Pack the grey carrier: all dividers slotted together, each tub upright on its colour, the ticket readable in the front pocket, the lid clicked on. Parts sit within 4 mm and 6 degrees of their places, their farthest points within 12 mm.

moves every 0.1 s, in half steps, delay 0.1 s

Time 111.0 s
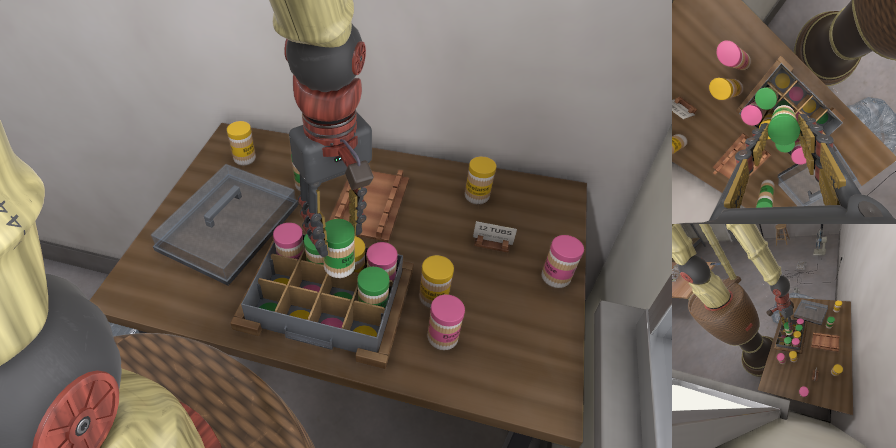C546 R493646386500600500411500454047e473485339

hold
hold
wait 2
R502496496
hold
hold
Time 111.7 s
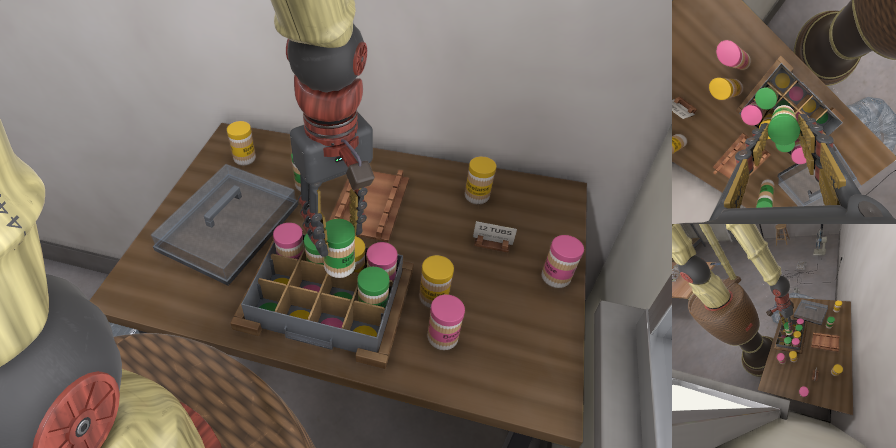C546 R493646386500600500411500454047e473485339

hold
R499514498
R499530498
R499546498
R499550498
R500554496
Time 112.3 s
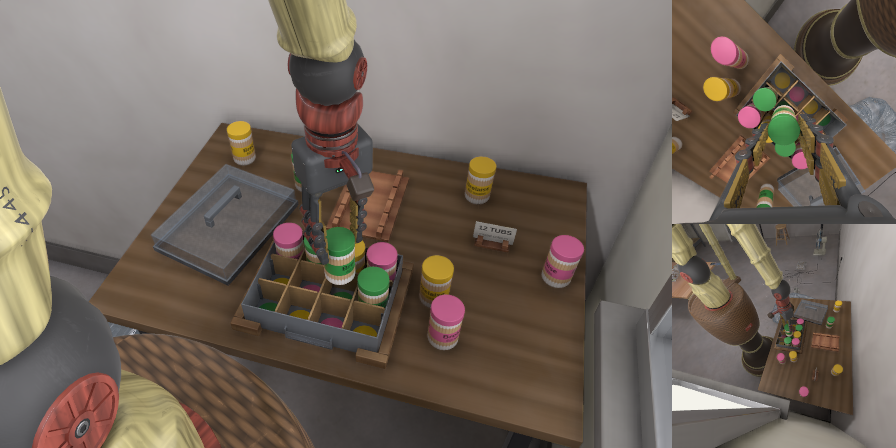C546 R493652386500600500411500454047e475489343

R501552497
R501550497
R501544497
R500534496
R499520498502500499514
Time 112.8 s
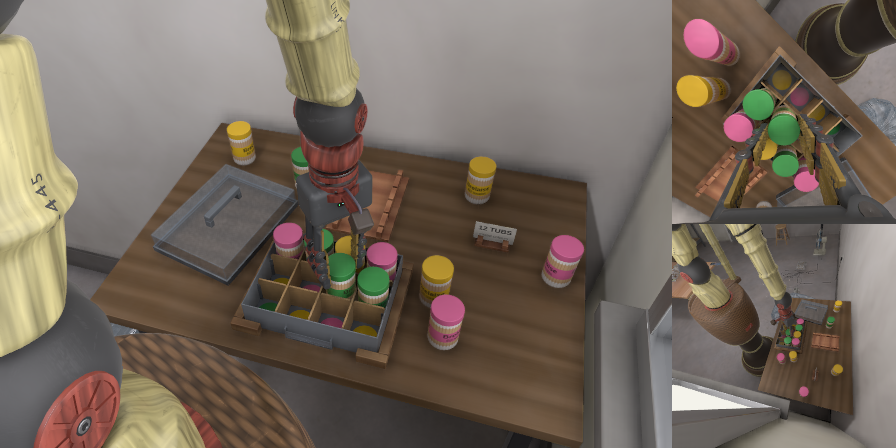C546 R493667386500600499411500454047e478499352

R500510496
hold
R501498497
hold
hold
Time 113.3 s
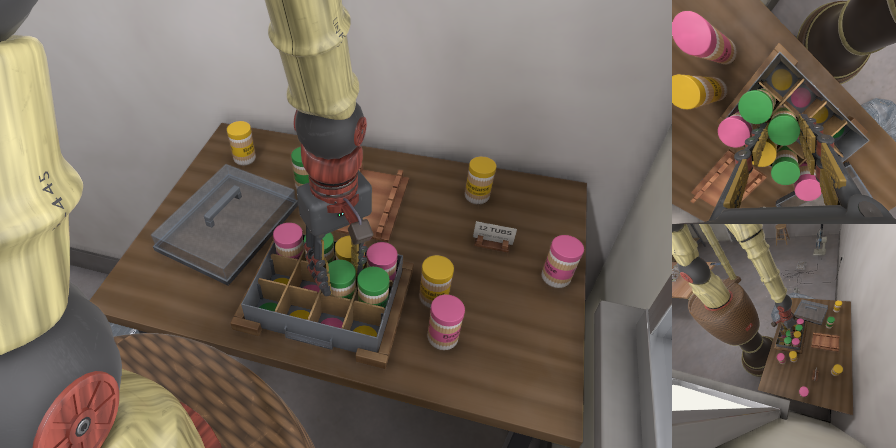C546 R493670386500600500411500454051e479502353

hold
hold
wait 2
R501478497
R501462497
R509456499
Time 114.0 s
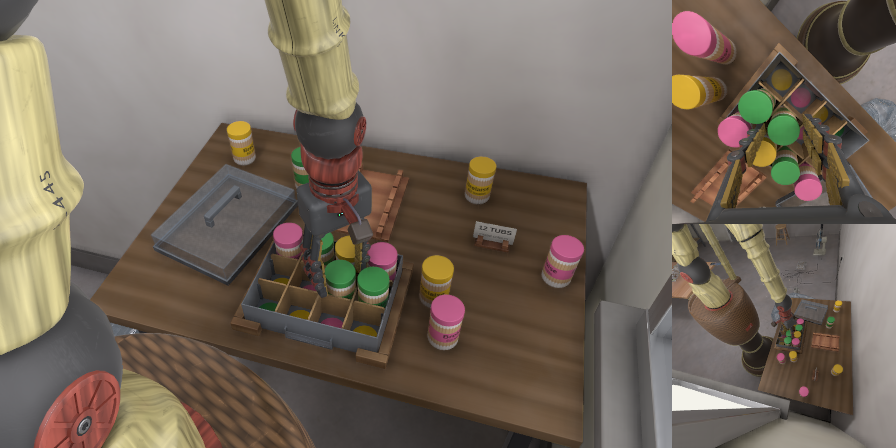C546 R493669386500600500411500454061e479501353

R522464498
R555476506
R587488508
R608496511
R615496512
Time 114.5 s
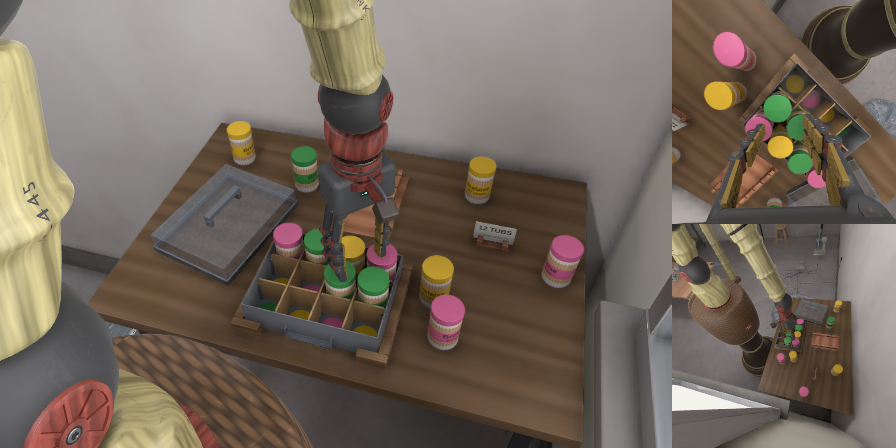C546 R503662387500600500411500454061e484497348

R617496511
R617496511
R617496511
R617496511
R618496512
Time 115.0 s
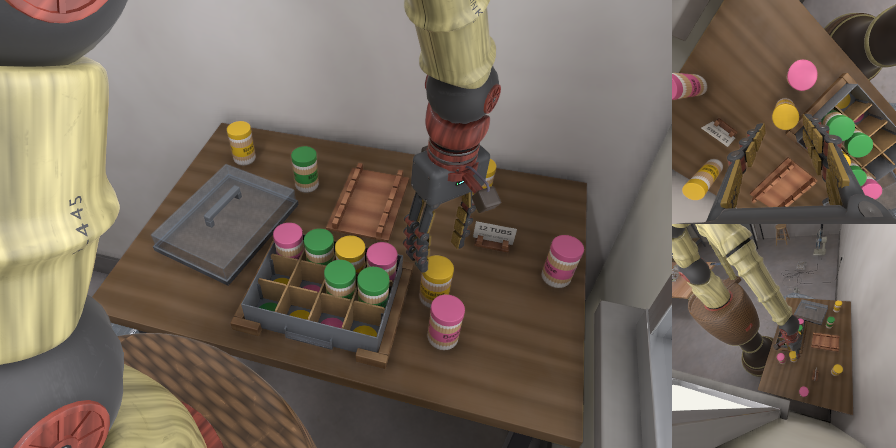C546 R534662391499600500411499454061e500503347

R618496512
R615498512
R615496512
R612496511
R605496511
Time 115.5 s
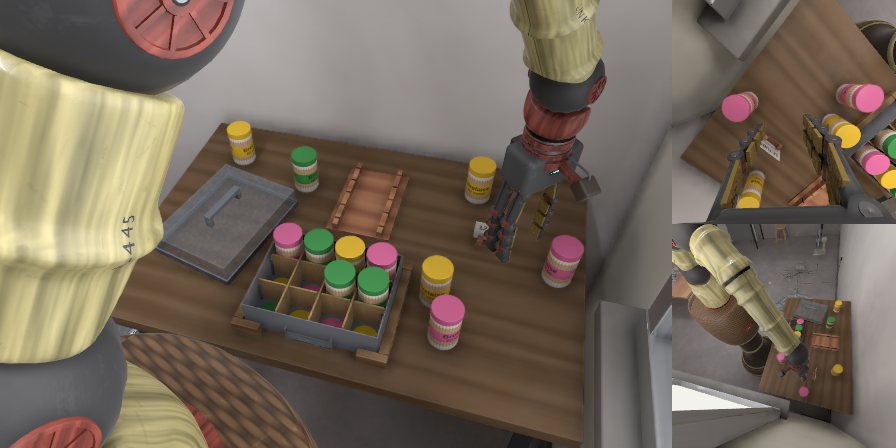C546 R564662395499600500411499454061e515513346

R580498508
R553498505
R524498501
hold
hold
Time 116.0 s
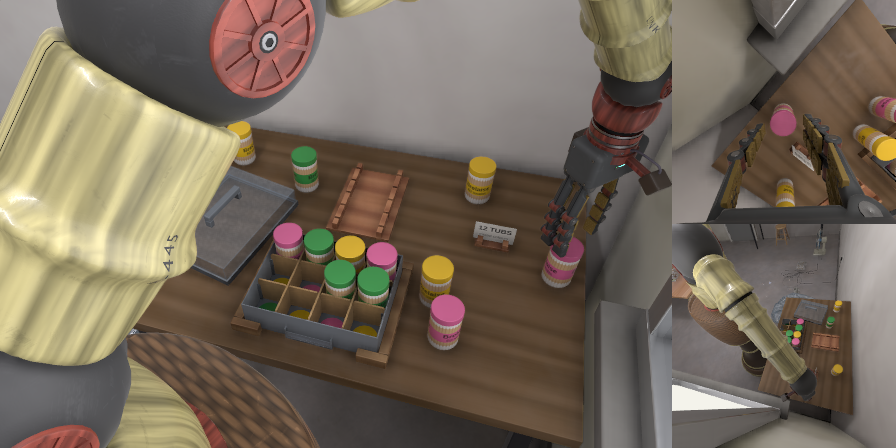C546 R583662397499600500411499454061e524521346

hold
hold
hold
R498498501
hold
R497496499
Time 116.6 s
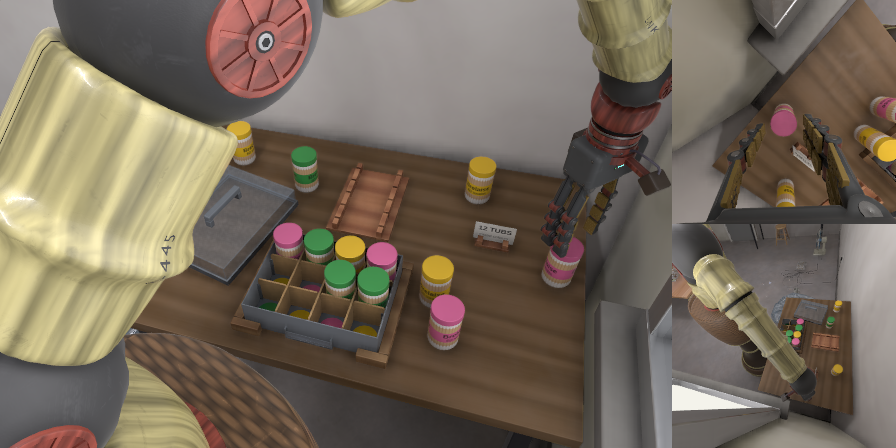C546 R583662397500600500411500454061e524521346

hold
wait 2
R498508501
R498520501
R498530501
R498530501500500500483
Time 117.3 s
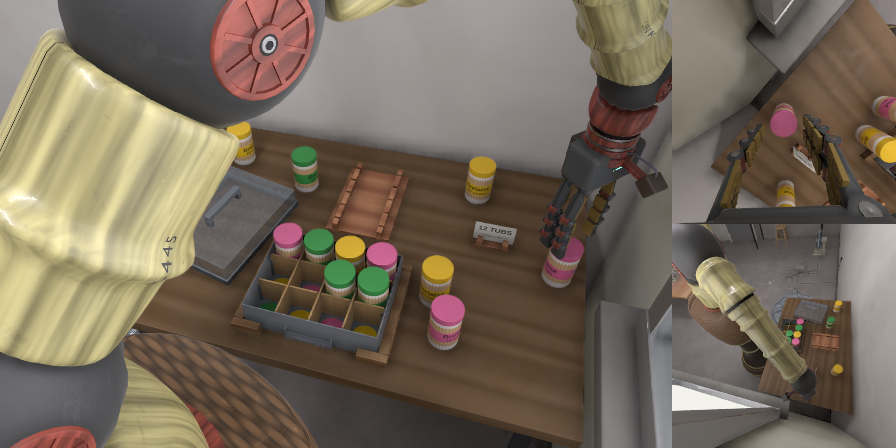C546 R583664397500600500411500454061e524523347

R497526499
R499516498
R498506497
hold
hold
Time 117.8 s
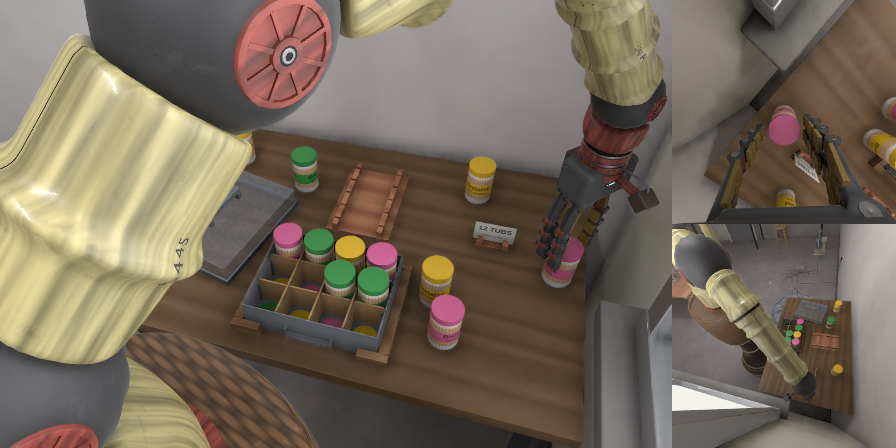C546 R583671397500600500411500454059e526527348

hold
hold
hold
R497478499
R494456499
R480428498
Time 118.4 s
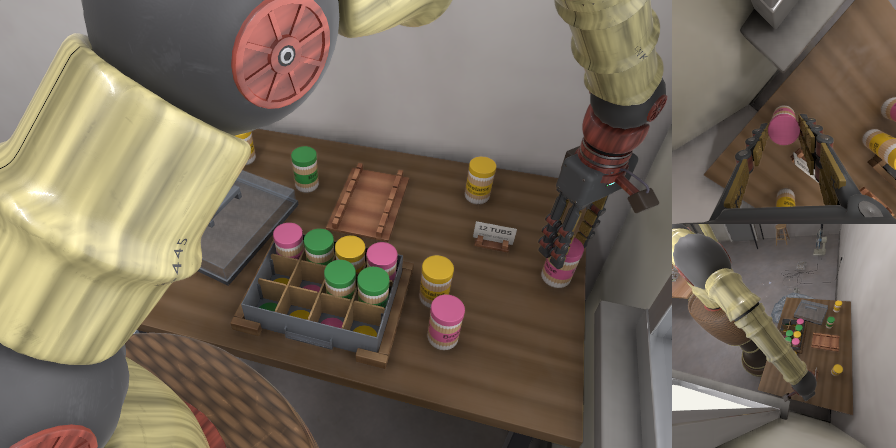C546 R583670397500600500411500454047e525526348

R459414495
R433412494
R410426492
R396446491
R390462492
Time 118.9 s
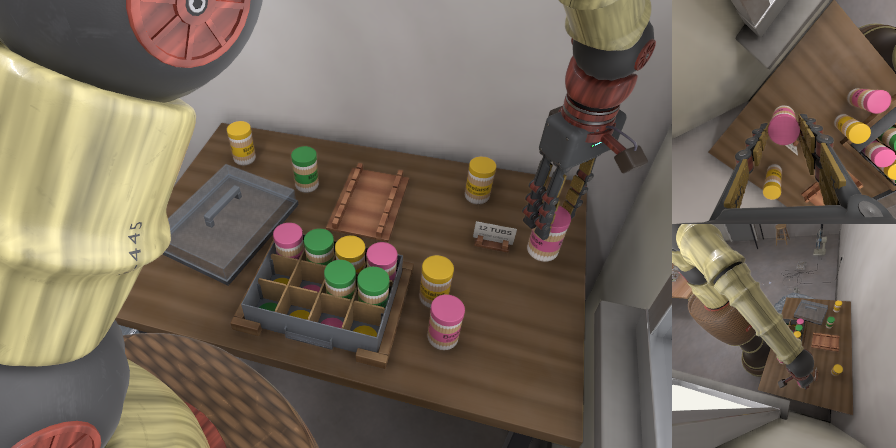C546 R571650396501600501411501454047e514507344

R387474492
R383482489
R383488489
R383492489
R383494489
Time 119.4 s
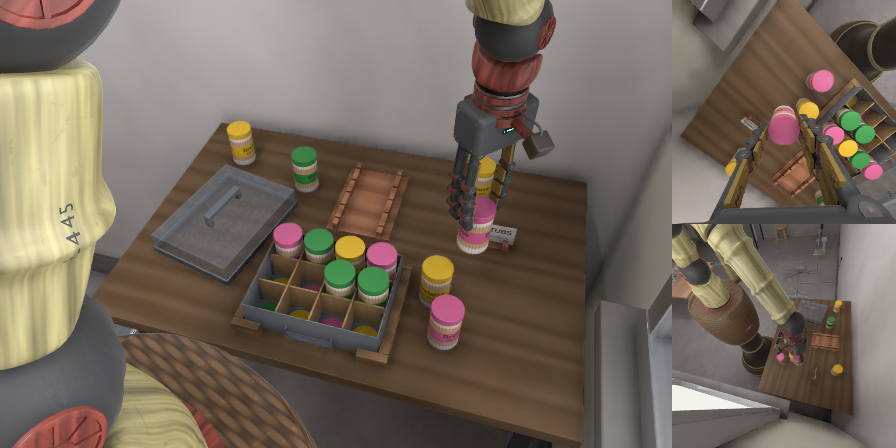C546 R541644394501600500411501454047e497494342

R382498488
R385498488
R385500488
R383500489
R382502488
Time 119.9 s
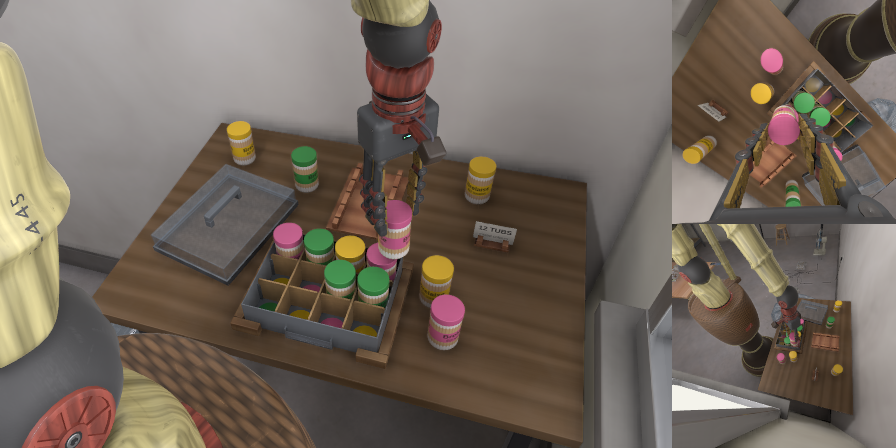C546 R511644392501600500411501454047e481487340

R388502489
R395504489
R419506491
R447506495
R475504497
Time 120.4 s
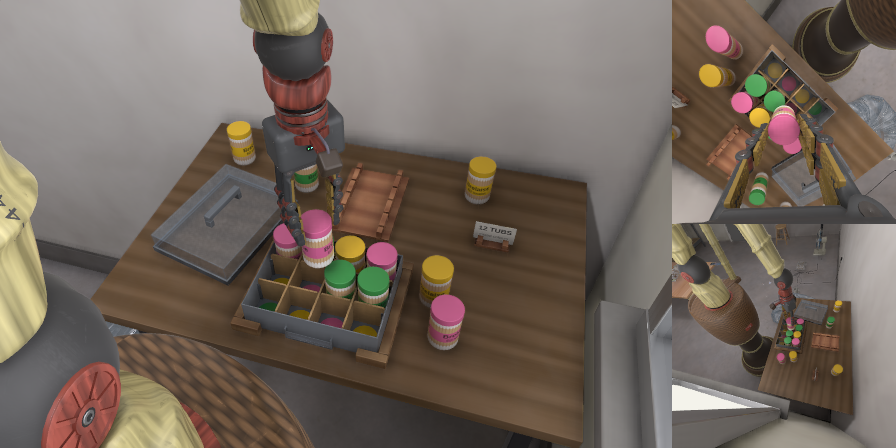C546 R483645390501600500411501454047e467485340

hold
R501498497
hold
hold
hold
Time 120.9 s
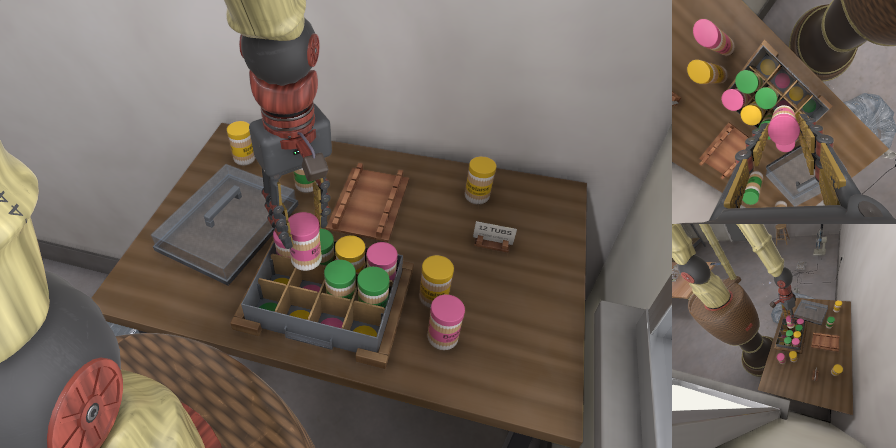C546 R480646390500600500411500454047e466485341

hold
R502496496
hold
hold
hold
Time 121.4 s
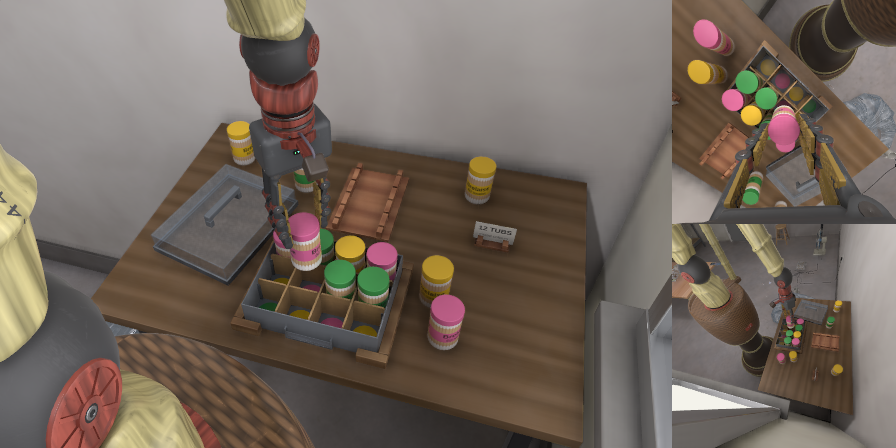C546 R480646390500600500411500454047e466485341

R499512498
R499530498
R499546498
R501550497
R501552497
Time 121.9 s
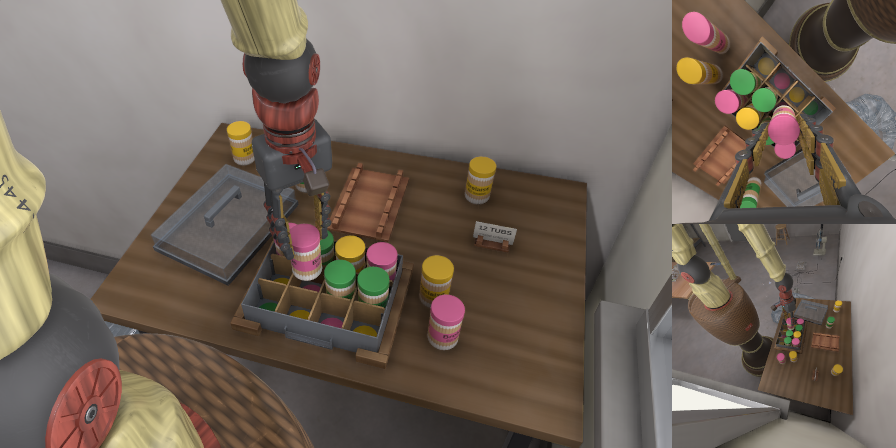C546 R480654390500600499411500454047e467489345

R500552496
R501548497
R501542497
R501532497
R501522497502500499514
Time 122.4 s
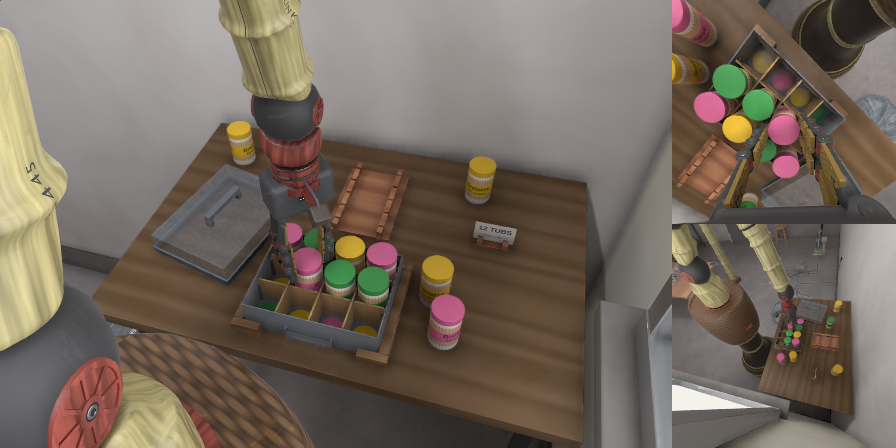C546 R480667390500600500411500454047e470499354

R501508497
hold
hold
R499498498
hold
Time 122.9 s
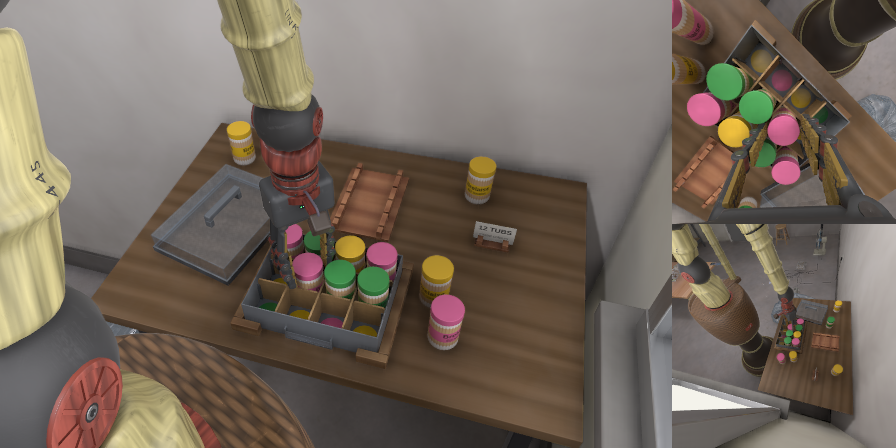C546 R480670390500600500411500454058e470502355

hold
hold
R501478497
R501462497
R498456504
R494464513
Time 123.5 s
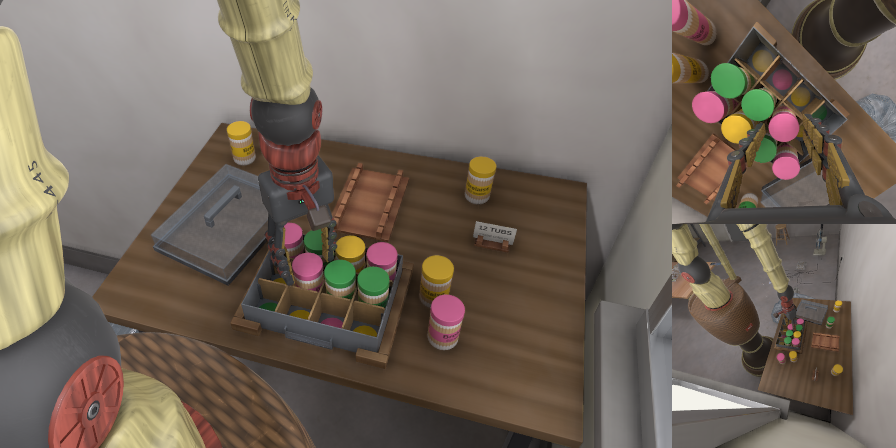C546 R480666390501600500411501454061e470499353

R481476542
R470486570
R462494591
R458496601
R456496604501500502500
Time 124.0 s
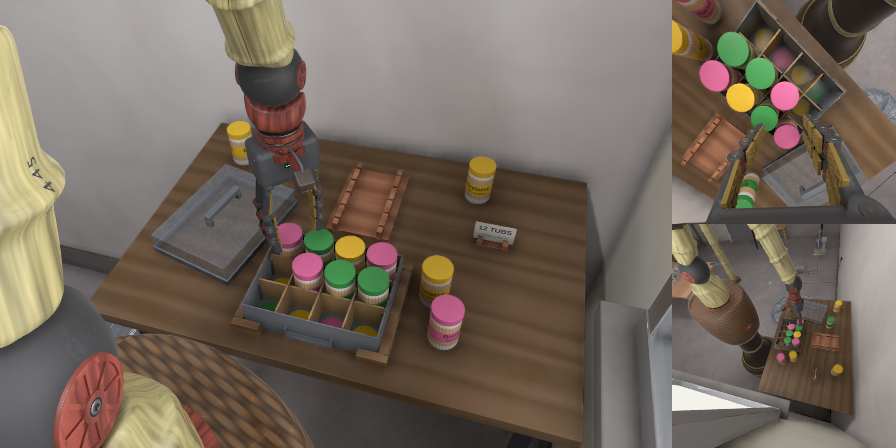C546 R474661403501600500411501454061e464498357

R457496602
R456496600
R457496602
R456496604
R456496604
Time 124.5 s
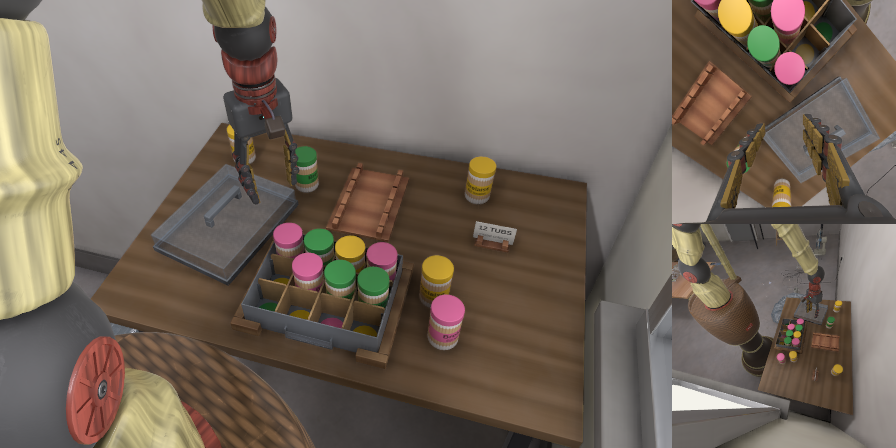C546 R463661432500600499411500454061e457508369

R456496604
R457496602
R457494602
R457494602
R457496599
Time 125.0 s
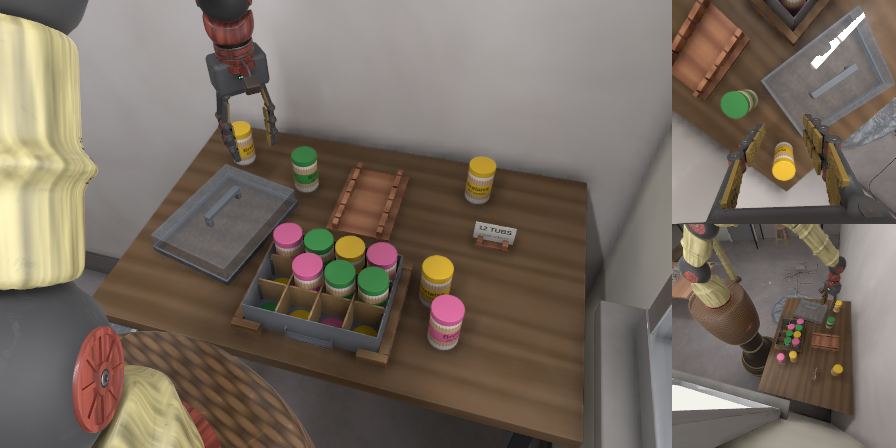C546 R451661460500600499411500454061e451522381

R462498591
R470500570
R481500545
R491498520
hold
